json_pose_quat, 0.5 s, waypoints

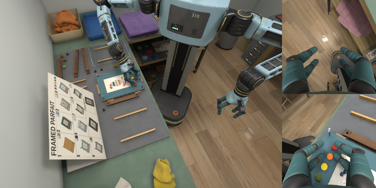R 339 -195 833, 18 64 -75, 96 -27 0, 26, tips 19 -21 131, 19 21 131, -19 21 131, -19 -22 131. L 390 344 929, 20 3 -98, 17 -98 0, 56, tips 19 36 131, 19 -36 131, -19 -36 131, -19 36 131. Base. Camera 888 107 1636, -49 -23 -84, -42 91 -1
{"right": {"position": [0.339, -0.195, 0.833], "rotation": [0.216, -0.743, -0.566, -0.284], "gripper": 0.026, "thumb": [0.019, -0.021, 0.131], "index": [0.019, 0.021, 0.131], "middle": [-0.019, 0.021, 0.131], "ring": [-0.019, -0.022, 0.131]}, "left": {"position": [0.390, 0.344, 0.929], "rotation": [0.008, -0.991, -0.086, -0.100], "gripper": 0.056, "thumb": [0.019, 0.036, 0.131], "index": [0.019, -0.036, 0.131], "middle": [-0.019, -0.036, 0.131], "ring": [-0.019, 0.036, 0.131]}, "base": [0.000, 0.000, 0.000]}

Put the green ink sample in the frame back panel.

{"right": {"position": [0.351, -0.255, 0.868], "rotation": [0.184, -0.801, -0.482, -0.304], "gripper": 0.049, "thumb": [0.019, -0.033, 0.131], "index": [0.019, 0.033, 0.131], "middle": [-0.019, 0.033, 0.131], "ring": [-0.019, -0.033, 0.131]}, "left": {"thumb": [0.019, 0.037, 0.131], "index": [0.019, -0.036, 0.130], "middle": [-0.019, -0.036, 0.130], "ring": [-0.019, 0.036, 0.130]}}
